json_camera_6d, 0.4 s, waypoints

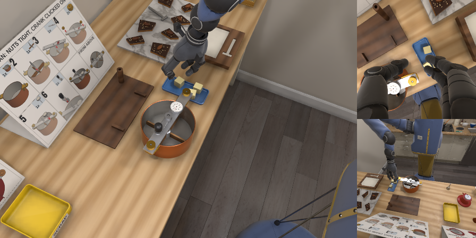R 4 -158 1009, -24 39 89, 82 -41 40, 40, tips 0 -32 176, 15 31 178, -15 30 178. Camera 901, 7 -54 -84
{"arm": {"position": [0.004, -0.158, 1.009], "rotation": [-0.518, -0.826, 0.220, 0.819, -0.406, 0.404], "gripper": 0.040, "thumb": [0.000, -0.032, 0.176], "index": [0.015, 0.031, 0.178], "middle": [-0.015, 0.030, 0.178]}}

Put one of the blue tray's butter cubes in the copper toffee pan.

{"arm": {"position": [0.008, -0.167, 1.085], "rotation": [-0.744, -0.667, 0.031, 0.616, -0.668, 0.418], "gripper": 0.039, "thumb": [0.000, -0.032, 0.176], "index": [0.015, 0.031, 0.178], "middle": [-0.015, 0.030, 0.178]}}
